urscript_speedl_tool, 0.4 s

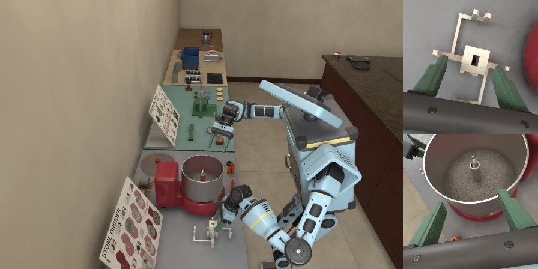R 98 918 1257, -34 69 -63, -88 0 48, 72. L 92 1102 928, -45 89 0, 1 0 100, 63. Base. Camera 1197, 1 56 83, 100 -2 0

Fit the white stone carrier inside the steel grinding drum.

speedl(in_tool([0.000, 0.000, 0.000, 0.00, 0.00, 0.00]), a=5) # right
rq_move(88) # right
speedl(in_tool([0.006, 0.009, 0.045, -0.01, 0.00, 0.02]), a=5) # left
rq_move(110) # left
set_base([0.000, 0.000, 0.000])
